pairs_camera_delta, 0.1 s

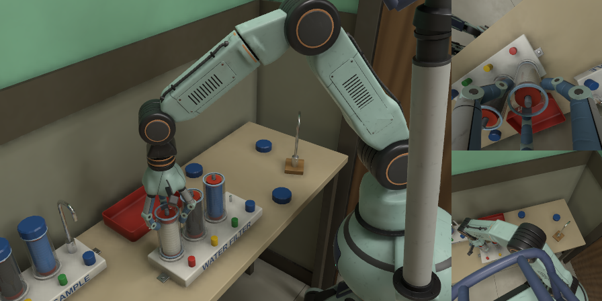R -134 154 977, 2 84 54, -98 -8 16, 52, tips 0 -32 146, 30 18 146, -29 17 146. Base. Camera 1619, -2 -84 -54

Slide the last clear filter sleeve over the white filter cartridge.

position x=+0 y=+3 z=+2 grip=-14 thumb thumb_x=+0 thumb_y=+15 thumb_z=-5 index index_x=-19 index_y=-13 index_z=-8 middle middle_x=+19 middle_y=-10 middle_z=-7
